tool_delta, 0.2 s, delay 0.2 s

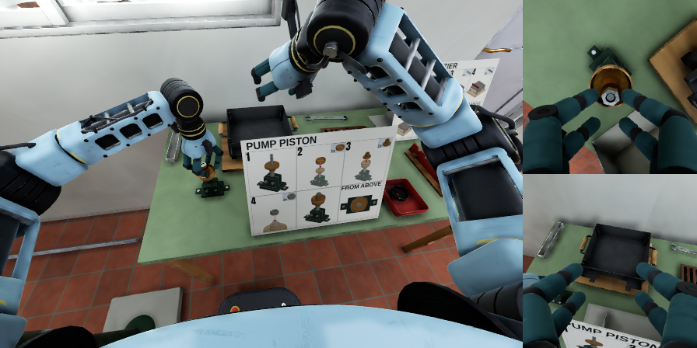R 32 208 402, -26 70 67, 93 0 36, 57, tips 19 -37 131, 19 37 131, -19 37 131, -19 -37 131. L -164 430 349, 0 100 0, 58 0 82, 23, tips 19 20 131, 19 -20 131, -19 -19 131, -19 19 131. Base. Camera 1377, 0 80 60, 100 0 0

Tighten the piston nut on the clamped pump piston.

R500500500500500500501t500500500i500500500m500500500r500499500 L507515499499500401501t500501500i500500500m500499500r500501500 B500500500
